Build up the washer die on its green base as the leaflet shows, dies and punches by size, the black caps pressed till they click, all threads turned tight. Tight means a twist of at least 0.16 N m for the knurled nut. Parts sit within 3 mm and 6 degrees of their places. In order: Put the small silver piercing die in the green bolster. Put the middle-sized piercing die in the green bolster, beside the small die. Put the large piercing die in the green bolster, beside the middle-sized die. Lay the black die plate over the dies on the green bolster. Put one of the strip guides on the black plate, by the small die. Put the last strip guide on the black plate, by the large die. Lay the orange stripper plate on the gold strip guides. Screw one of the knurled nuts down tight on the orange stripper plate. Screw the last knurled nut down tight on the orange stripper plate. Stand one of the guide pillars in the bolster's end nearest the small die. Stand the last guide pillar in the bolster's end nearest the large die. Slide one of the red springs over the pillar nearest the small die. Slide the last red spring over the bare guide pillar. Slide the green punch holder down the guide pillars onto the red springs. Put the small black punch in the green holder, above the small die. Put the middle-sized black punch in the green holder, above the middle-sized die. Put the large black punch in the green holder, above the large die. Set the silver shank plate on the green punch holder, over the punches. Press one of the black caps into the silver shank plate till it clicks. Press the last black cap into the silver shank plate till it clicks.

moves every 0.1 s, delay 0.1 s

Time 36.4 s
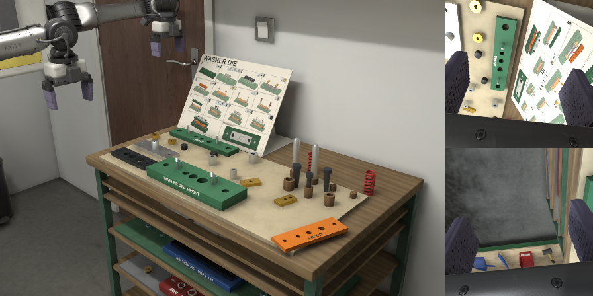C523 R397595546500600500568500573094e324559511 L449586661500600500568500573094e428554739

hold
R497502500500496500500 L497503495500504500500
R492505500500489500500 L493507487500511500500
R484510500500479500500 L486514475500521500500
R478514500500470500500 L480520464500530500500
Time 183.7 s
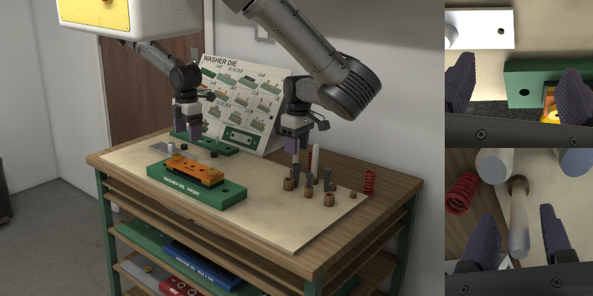C523 R551636560500600500431500428034e564568482 L471634588499600499572500430082e412557636

L510508545501445500500
L510508544500445500500
L510509544500445500500
L510513544501445500500
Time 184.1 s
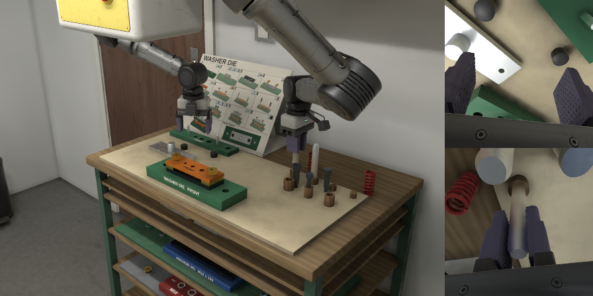C523 R551636560500600500431500428018e564568482 L476638607500600499600500504082e406559634

L510516542501447500500
L508515533501458499500
L505512523500471499500
L503507512500485500500
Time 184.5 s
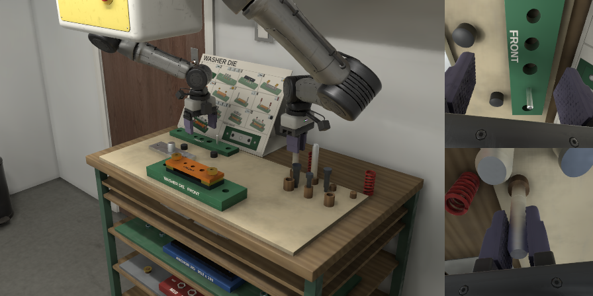C523 R551636560500600500431500428018e564568482 L479644622500600500575500566082e406563631

hold
hold
hold
R501488500
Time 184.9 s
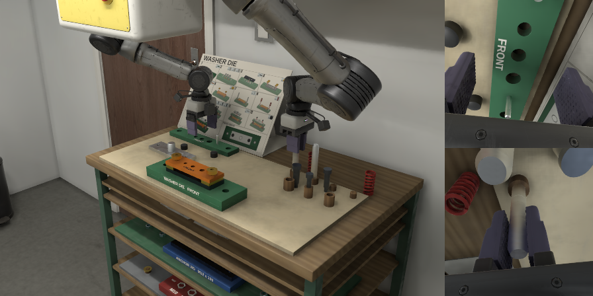C523 R551636560500600500431500428018e564568482 L480645624500600500569501573082e406564630

R498476500
R484469501
R466469502
R449476504
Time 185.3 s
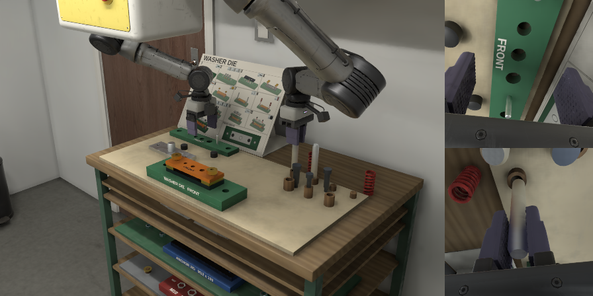C523 R546626560500600500431500428018e565567482 L480645624500600500569500573082e406564630

R442485504
R439490504
R439490503
R439490504
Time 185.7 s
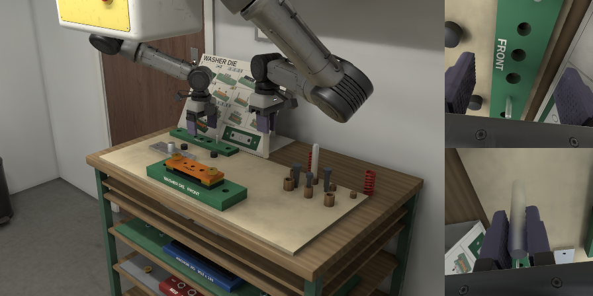C523 R526620561500600500431500428018e560572487 L480645624500600500569500573082e406564630

R440490503
R439490503
R440489504
R439489504
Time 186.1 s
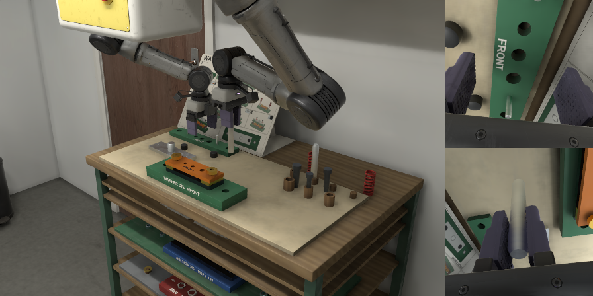C523 R497616562500600500431500428018e544581499 L480645624500600500569500572082e406564631

R440490504
R439490504e468504534
R441494503e477494542
R450511503e478496531
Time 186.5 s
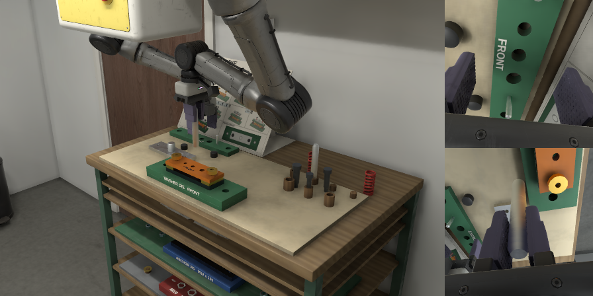C523 R471612564500600500431500428018e530583514 L479645624500600500569500572082e406564630

R460529502e475504513
R472533500500500501500
R485527500
R496515501
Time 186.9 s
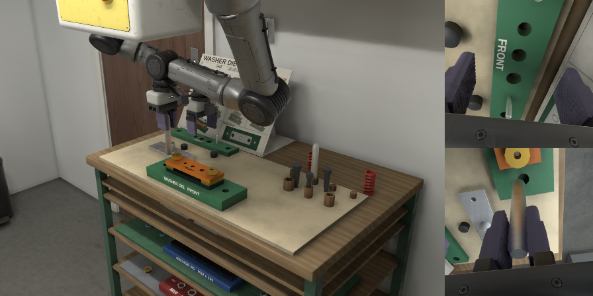C523 R456622564500600500431500428018e522585517 L479645624500600500569501572082e406564630

hold
R500500500
hold
R500500500
R500504500
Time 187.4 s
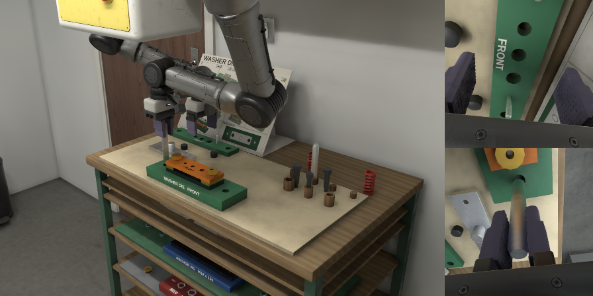C523 R455625564500600500431500428018e521585516 L480645624500600500569500572082e406564630

R500509500
R500511500
R500510500
R500511500
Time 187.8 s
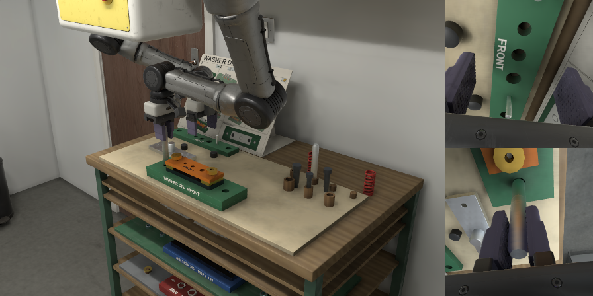C523 R455629564500600500431500428018e521586516 L480645624500600500569500572082e406564630

R500512500500500500514
R500508500
hold
hold
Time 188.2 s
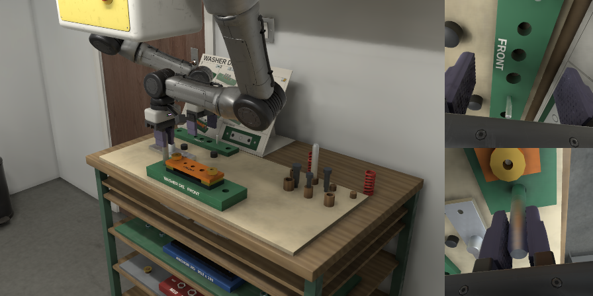C523 R455632564500600500431500427018e520586515 L480645624500600500569500572082e406564630

hold
hold
hold
hold
R500487500500500500512
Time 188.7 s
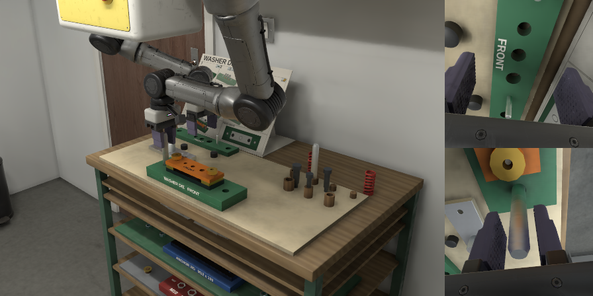C523 R455632564499600500431500428032e520586515 L480645624500600500569500572082e406564630

R502473499
R512462498
R525462496
R544476493
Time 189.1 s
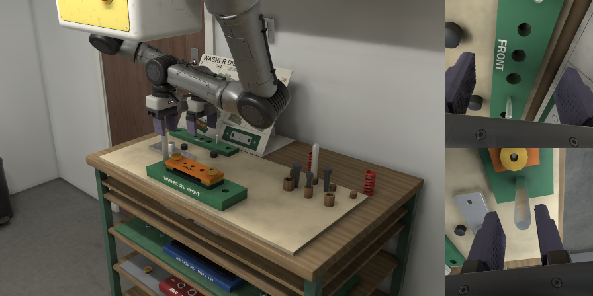C523 R460619564499600500431500427042e525584515 L479645624500600500569500573082e406564630

R559493490
R567503488
R568504488
R567504488
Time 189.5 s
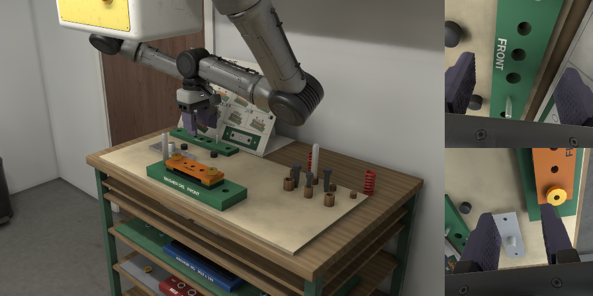C523 R486617559499600500431499427044e545579504 L480645624500600500569500572082e406564630

R567504489
R567504488
R566504489e536473467
R566504489e532472467
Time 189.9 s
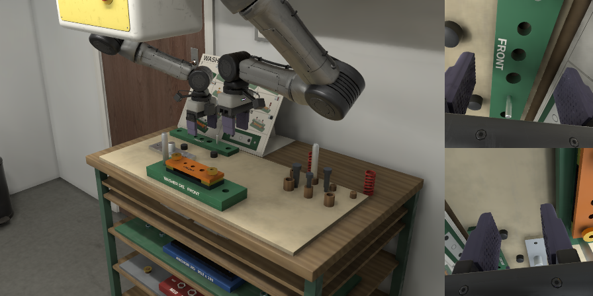C523 R514619554499600500431499427044e562569489 L480645624500600500569500572082e406564630

R566504489e527472468
R566504488
R566503488
R567503488
